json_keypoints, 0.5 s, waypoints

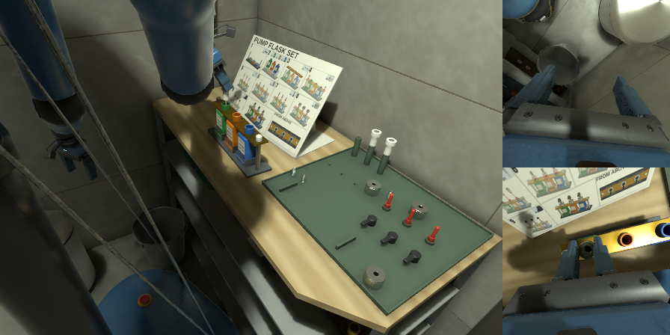R 528 169 914, 43 -20 -88, -41 -91 0, 26. L 144 510 607, 0 0 -100, -30 95 0, 94. Base. Camera -111 -480 1290, 61 51 -61, 66 -75 2
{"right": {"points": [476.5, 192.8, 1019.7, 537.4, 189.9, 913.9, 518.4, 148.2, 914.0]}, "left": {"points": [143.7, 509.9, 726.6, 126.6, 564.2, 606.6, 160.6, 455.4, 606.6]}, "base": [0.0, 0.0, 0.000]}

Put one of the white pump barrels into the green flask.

{"right": {"points": [476.8, 192.7, 992.8, 535.5, 185.1, 886.9, 521.1, 153.4, 886.9]}, "left": {"points": [143.6, 509.9, 726.6, 126.5, 564.2, 606.6, 160.5, 455.4, 606.7]}}
